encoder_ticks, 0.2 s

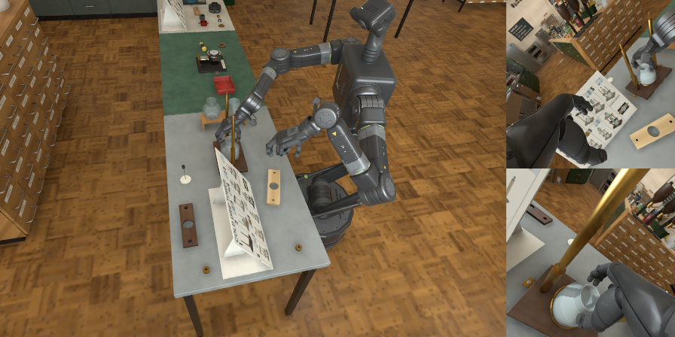R joints 81 -3 -96 67 48 -62 67, 552 136 118, 0 1 -100, 96 27 0, 62, tips 15 8 124, 24 85 125, 6 85 125, -10 41 65, -22 39 59. L joints -4 73 44 129 80 -98 27, 329 411 345, 0 -1 -100, -100 0 0, 76, tips 15 -1 124, 23 -92 126, 6 -92 125, -10 -40 66, -22 -39 60. Torso joints 307. Base. Camera 444 1151 1101, -1 -66 -76, -100 -5 6
2971,2015,955,2808,2599,1347,2805,62,15,8,124,24,85,125,6,85,125,-10,41,65,-22,39,59,2008,2880,2545,3515,2964,935,2353,76,15,-1,124,23,-92,126,6,-92,125,-10,-40,66,-22,-39,60,307,0,0,2048

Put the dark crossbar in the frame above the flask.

2964,2020,995,2824,2584,1313,2788,62,15,8,124,24,84,125,6,85,125,-10,40,65,-21,39,59,2007,2879,2545,3515,2963,935,2353,75,15,-1,124,23,-92,125,6,-92,125,-10,-39,66,-21,-39,59,307,0,0,2048
